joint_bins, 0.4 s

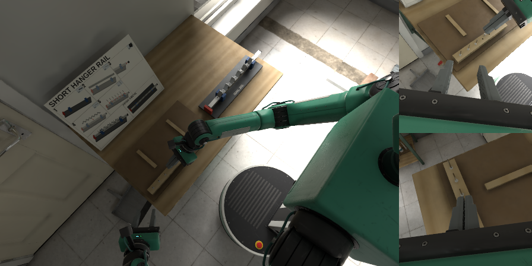R joints 31 -4 -54 88 -144 65 -17, 515 242 83, 18 69 -70, 97 -25 0, 1. L joints -21 46 32 122 -93 77 -40, 439 425 198, 49 -54 -68, -74 -67 0, 40. Torso joints 722. Base. Camera 297 324 1006, 22 -27 -94, -77 -63 0

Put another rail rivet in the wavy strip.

127 146 142 164 134 152 138 0 128 128 128 128 128 128 128 93 128 128 128 128
